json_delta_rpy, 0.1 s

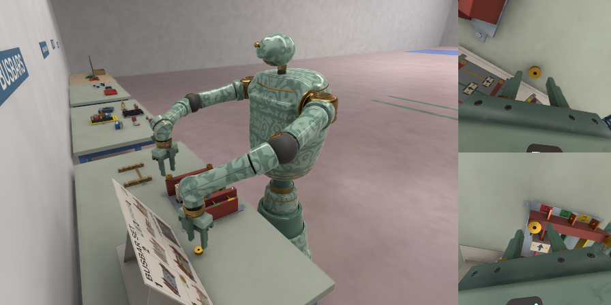R 562 -116 983, 0 0 -100, -88 -47 0, 46. L 584 263 905, 0 0 -100, -40 92 0, 50. Base. Camera 785 874 1532, -43 -79 -43, -88 48 -2

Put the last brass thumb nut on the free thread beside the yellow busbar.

{"left": {"position": {"x": -0.1, "y": 0.4, "z": -5.3}}}
